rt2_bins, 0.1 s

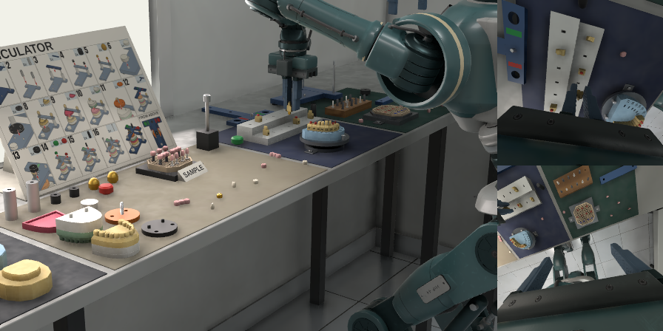R 326 -135 291, 0 0 -100, 0 -100 0, 110. L 469 111 69, 0 0 -100, -99 -14 0, 13. Base. Camera -822 1534 553, 67 -67 -31, -70 -71 0

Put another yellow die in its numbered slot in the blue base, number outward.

0 128 128 128 128 128 128 0 118 129 133 128 128 139 236 128 128 128
